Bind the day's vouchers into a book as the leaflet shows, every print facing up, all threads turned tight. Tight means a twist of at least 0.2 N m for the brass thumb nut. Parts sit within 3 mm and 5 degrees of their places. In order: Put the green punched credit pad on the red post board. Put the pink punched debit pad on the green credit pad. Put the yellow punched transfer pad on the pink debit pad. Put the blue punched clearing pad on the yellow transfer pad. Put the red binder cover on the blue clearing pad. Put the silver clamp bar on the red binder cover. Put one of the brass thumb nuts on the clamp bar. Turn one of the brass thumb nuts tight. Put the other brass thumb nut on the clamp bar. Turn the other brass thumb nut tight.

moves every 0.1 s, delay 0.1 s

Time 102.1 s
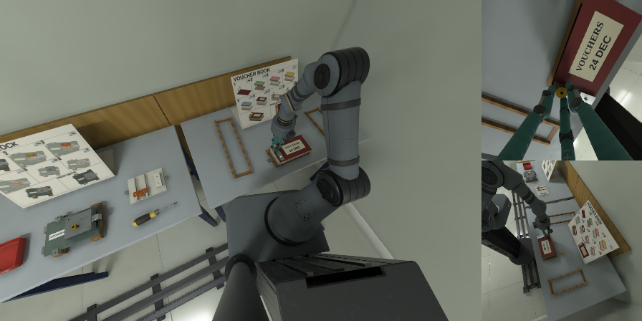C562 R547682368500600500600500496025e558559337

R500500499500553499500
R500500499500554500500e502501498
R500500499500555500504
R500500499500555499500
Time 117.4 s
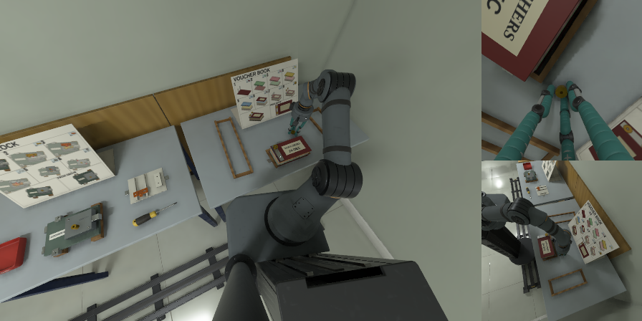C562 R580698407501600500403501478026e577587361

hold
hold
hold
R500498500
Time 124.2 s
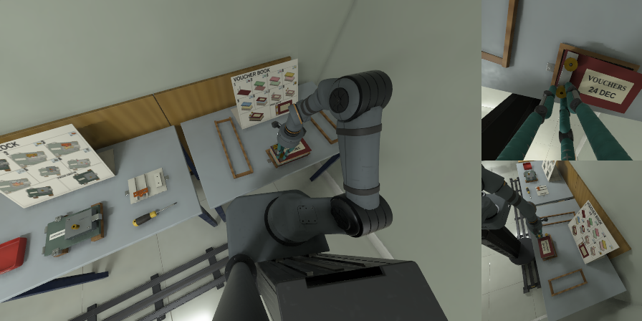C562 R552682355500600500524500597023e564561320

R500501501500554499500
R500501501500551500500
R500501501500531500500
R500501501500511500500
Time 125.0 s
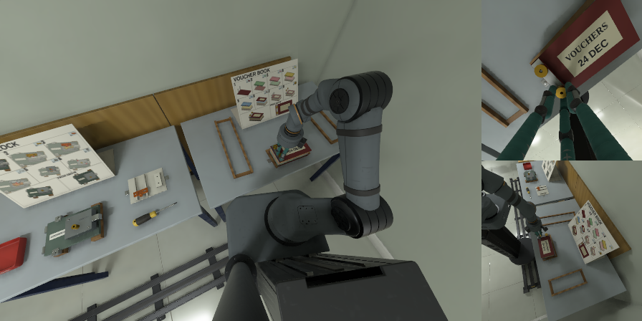C562 R552682355500600500591500541023e564561320

R500501500499445500500
R500500500499445500500
R500499500500446501500
R500499500500446501500e501499499
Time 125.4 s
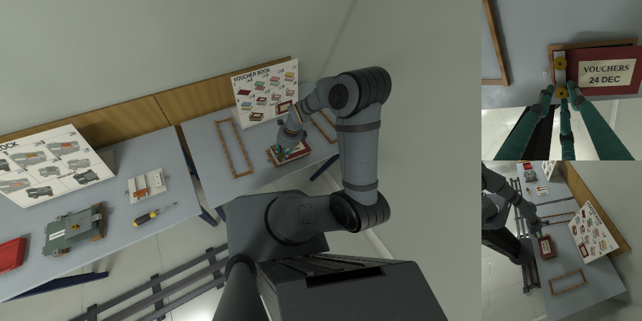C562 R552682355500600500537500593034e563560323

R500500500500445500500
R500500500500445500500
R500500500499446500500
R500500500499446500500
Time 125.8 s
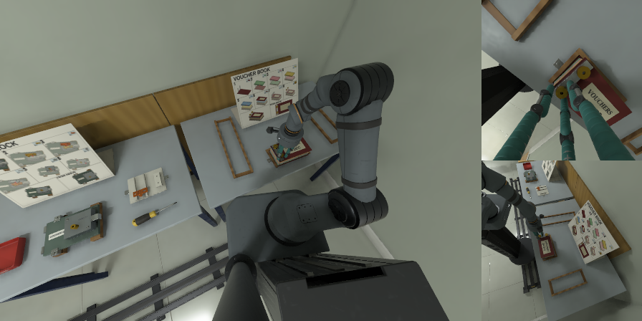C562 R552681355500600501455500589034e563558323

R500500500500446501500
R500500499500446501500
R500500500500446500500
R500500500499446500500
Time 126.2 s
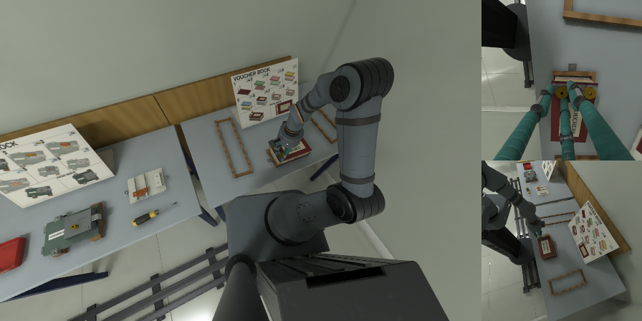C562 R552681355500600501404500527034e563557325

R500500501499446500500
R500501500500445500500
R500500500500445500500
R500500500499446500500
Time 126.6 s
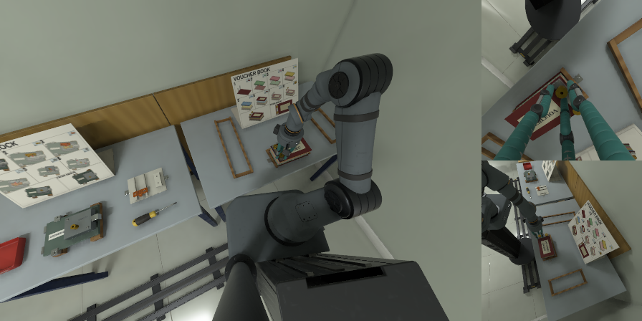C562 R552681355500600501416500446034e562556326

R500500500499446500500e501501500
R500500500500446500500
R500500499500446500500
R500500500499446500500
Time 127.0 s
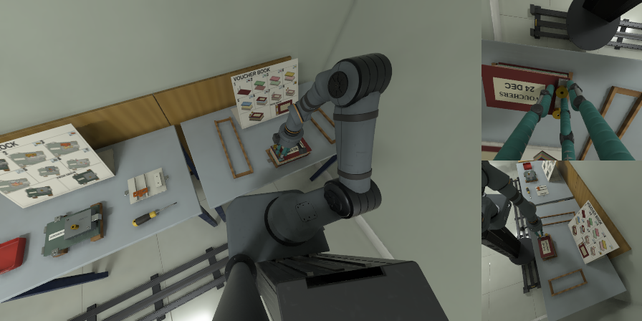C562 R552681355500600500483500401034e562556327

R500500501499445500500
R500500500500445501500
R500500499500446501500
R500500500500446500500e500502500
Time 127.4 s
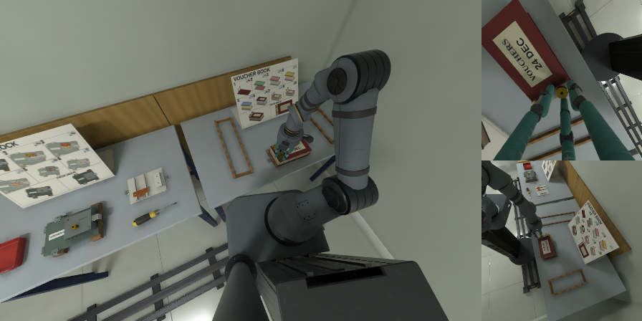C562 R552681355500600500562500422034e562555328

R500500501500446500500
R500500500500450500483
R500500500500469500500
R500500500500494500500
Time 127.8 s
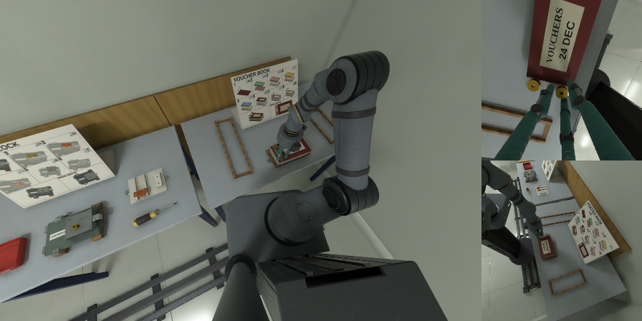C562 R552682355500600500600500491034e561556329

R500500500500523500500
R500500500500544500500
R499500500500553499500
R499500500500555499500e501503496
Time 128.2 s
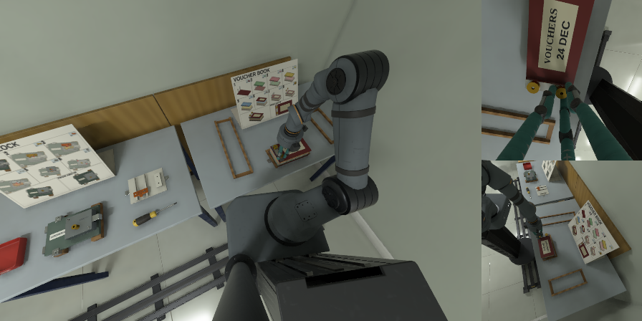C562 R552682355500600500594500466024e561556329

R499500500500554500504
R499500500501554500500
R499500500500554500500
R500500500500554500500
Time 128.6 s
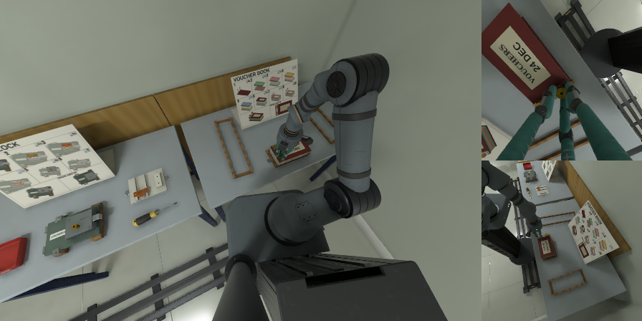C562 R552682355500600500537500407023e562557328

R500500500500555499500
R500500500500555499500
R500500501501554500500e502502496
R500500501501554500500
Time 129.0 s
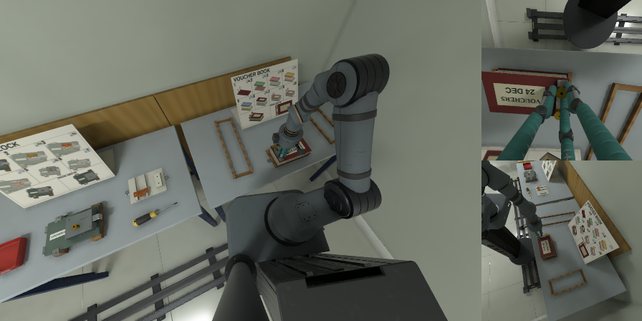C562 R552682355500600500456500410023e562557327

R500500501501554499500
R500500501500554499500
R500500501500554500500
R500500500501554500500
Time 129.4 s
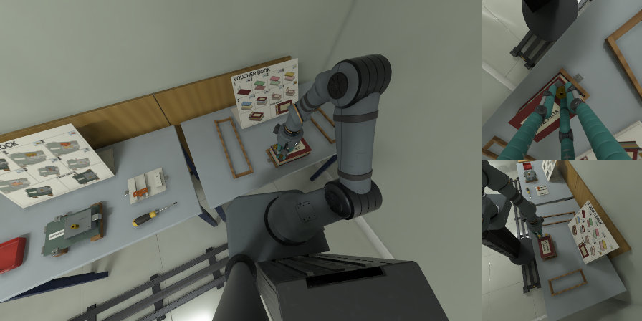C562 R552681355500600500404500472023e562557327

R501500500501555499500
R501500500501555499500
R501500500500554499500
R501500500500554499500
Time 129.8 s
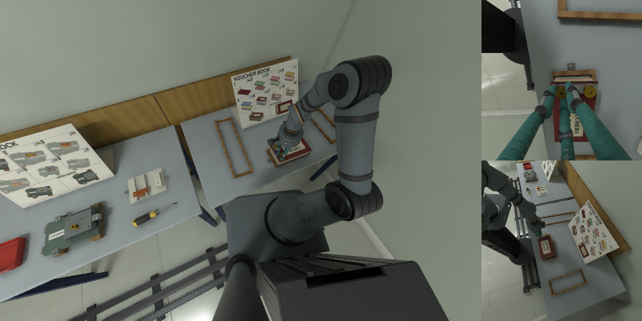C562 R552681355500600500415500553023e563557326

R501500500500554499500
R501500500501554499500
R501500500501555499500
R501500500500555499500e502509487
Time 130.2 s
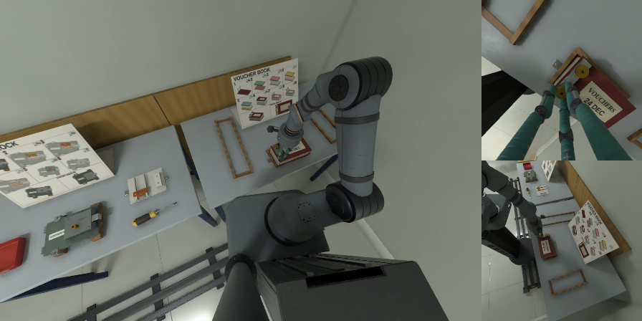C562 R552681355500600500482500598023e563557325

R500500500500554499500
R500500499501554499500
R500500500501554499500
R500500500500551500500
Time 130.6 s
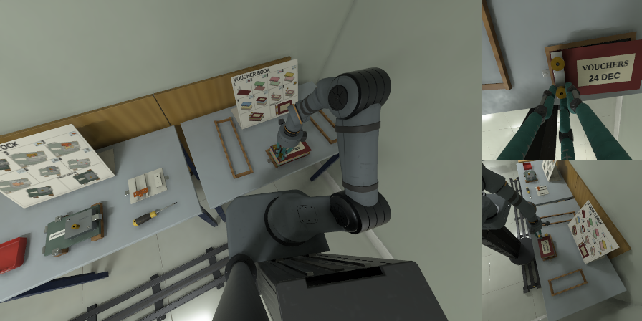C562 R552682355500600500561500579023e563561322

R500500500500531500500
R500500500500510500500
hold
hold
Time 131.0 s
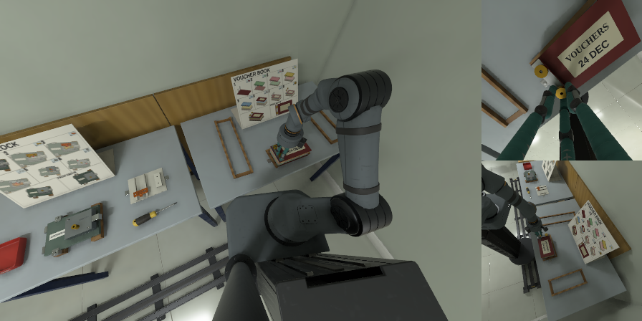C562 R552682355500600500591500541023e564561321

R500500500500477500510
R500500500500453500500
R500500500500446500500e499500502
R500500500500446500500
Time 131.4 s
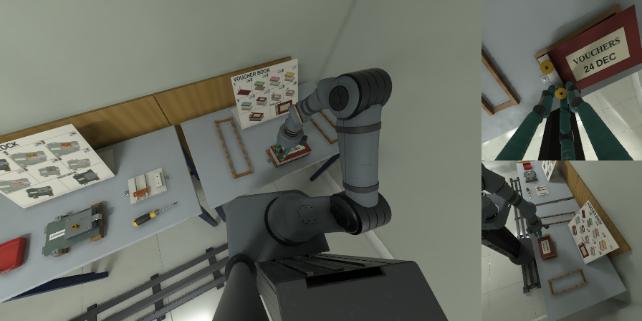C562 R552682355500600500571500570031e563560322

R500500499499446501500
R500500500499446501500
R500500501500445500500
R500500500500445500500
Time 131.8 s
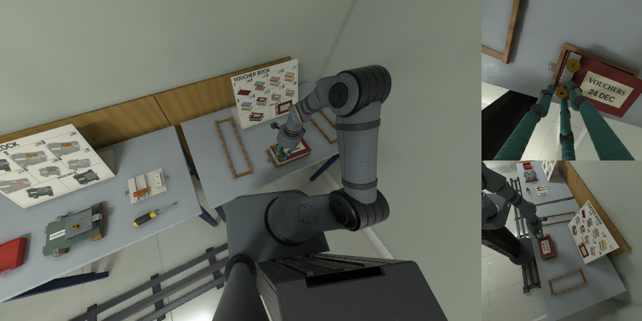C562 R552682355500600500496500600033e563560323

R499500500500446500500e499499500
R500500500499446500500
R500499500499446500500
R500500500499446501500
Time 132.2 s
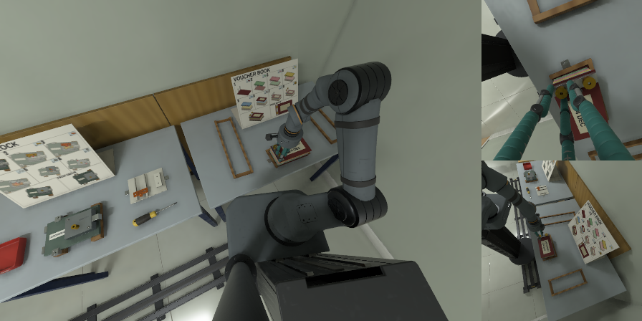C562 R552682355501600500423500564033e563559324

R500500500499446501500
R500500500500446501500
R500500499500445500500
R500500500500445500500
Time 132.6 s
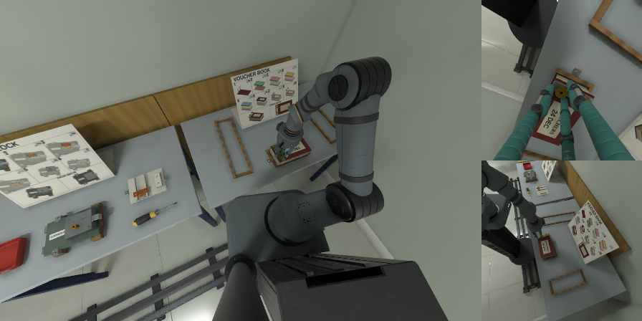C562 R552682355500600500401500486033e562557326

R500500500500446500500e500499502
R500500500499446500500
R500500500499445500500
R500500500500446500500e501500500
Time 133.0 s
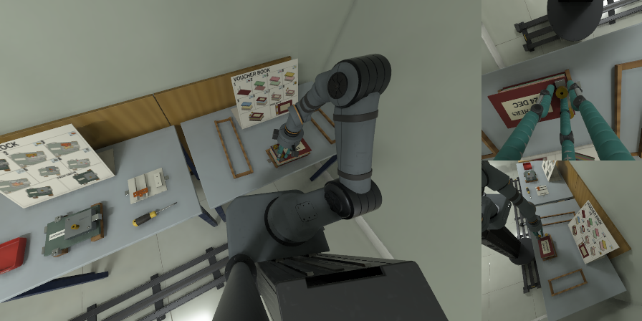C562 R552682355500600500445500417033e562557327

R500500500500446500500
R500500499500446500500
R500500501499446500500
R500500501499446500500
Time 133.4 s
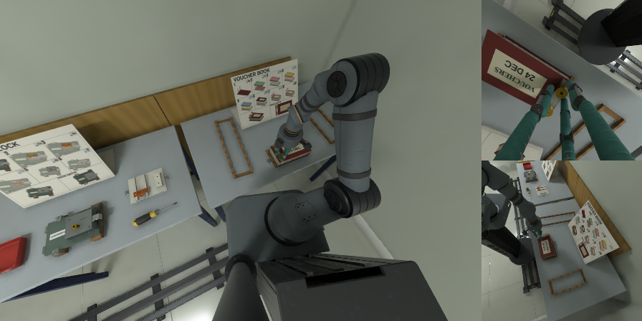C562 R552682355500600501525501403033e562556328

R500500500500445500500e500500499
R500500499500445500500
R500500499499446500500
R500500501499450501483
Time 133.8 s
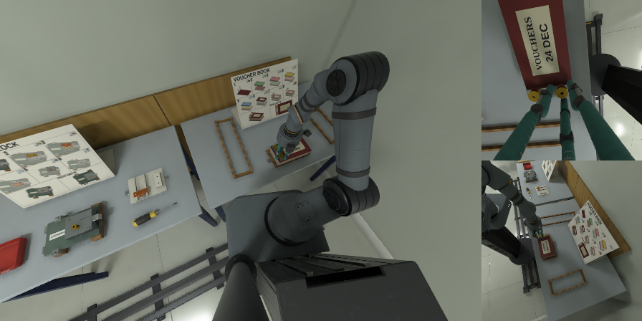C562 R552682355500600500589500454033e561556329

R500500501500469501500
R500500500500494500500
R500500499500523499500
R500500500500545499500e501503497
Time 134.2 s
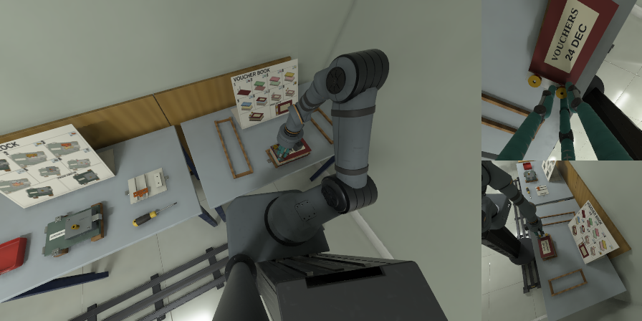C562 R552682355500600500600500498025e561556330

R500500500501553500500
R500500500501554500500
R500500500500554500504
R500500500500555500500
